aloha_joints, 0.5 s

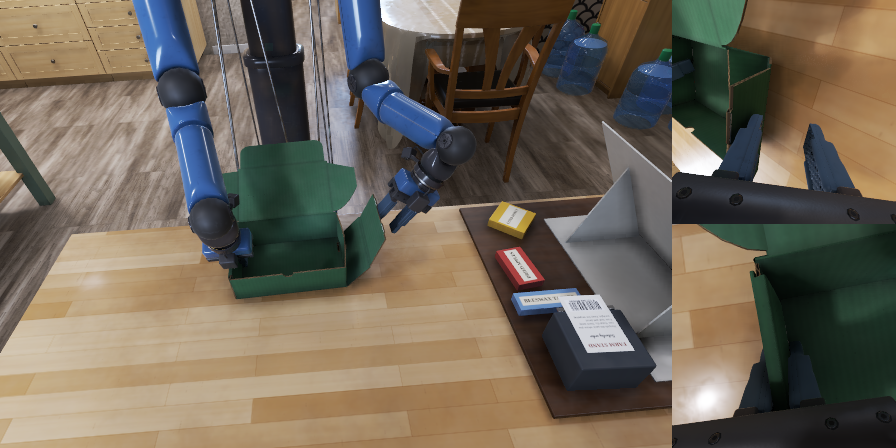R joints -17 26 50 5 -99 13, 465 -80 25, -39 -2 -92, -6 100 0, 14. L joints 26 6 87 34 -106 -17, 439 258 92, 3 -59 -81, -5 81 -59, 43. Torso joints 786. Base. Camera 1108 142 705, -74 1 -67, 5 100 -4
[0.455, 0.102, 1.519, 0.596, -1.845, -0.299, 0.46, -0.288, 0.459, 0.869, 0.093, -1.722, 0.224, 0.15, 0.786, 0.000, 0.000, 0.000]

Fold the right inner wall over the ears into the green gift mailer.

[0.216, 0.035, 1.764, 0.505, -1.850, -0.029, 0.48, -0.291, 0.486, 0.802, 0.094, -1.718, 0.219, 0.12, 0.786, 0.000, 0.000, 0.000]
